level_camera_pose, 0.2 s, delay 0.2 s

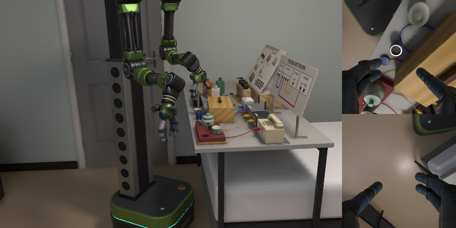R -35 543 1360, 0 100 0, 50 0 87, 59, tips 0 -39 145, 12 37 146, -12 37 147. L 155 515 1885, 4 100 -9, 86 1 51, 61, tips 0 40 145, 12 -39 146, -12 -39 147. Base. Camera 654, -1 31 95, 100 4 0
R491636590500600500550500587059t500500500i500500500m500500500 L539629721504600491586501551061t500500500i500500500m500500500 B500500500

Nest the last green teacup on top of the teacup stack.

Rt500501500 L534640747506600493576500565062
